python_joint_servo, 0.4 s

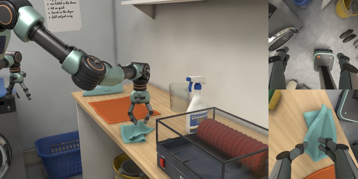R joints 4 49 75 50 -85 -117, 420 -561 869, 0 1 -100, -27 96 1, 26, tips 0 -22 146, 12 21 147, -12 21 147. L joints 24 0 79 0 -103 90, 545 237 889, 0 0 -100, 0 -100 0, 126, tips 0 75 145, 12 -74 147, -12 -74 147. Torso joints 810. Camera -739 -962 1352, 91 33 -26, 34 -94 -3
right.servo_j([0.075, 0.860, 1.317, 0.874, -1.484, -2.037])
right.gripper.move(0.026)
right.move_thumb(0.000, -0.022, 0.146)
right.move_index(0.012, 0.021, 0.147)
right.move_middle(-0.012, 0.021, 0.147)
left.servo_j([0.423, 0.000, 1.383, -0.001, -1.806, 1.571])
left.gripper.move(0.126)
left.move_thumb(0.000, 0.075, 0.145)
left.move_index(0.012, -0.074, 0.147)
left.move_middle(-0.012, -0.074, 0.147)
torso.move(0.810)

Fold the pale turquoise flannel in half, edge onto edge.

right.servo_j([0.395, 0.707, 0.983, 0.649, -1.503, -2.075])
left.servo_j([0.420, 0.000, 1.390, -0.001, -1.809, 1.571])
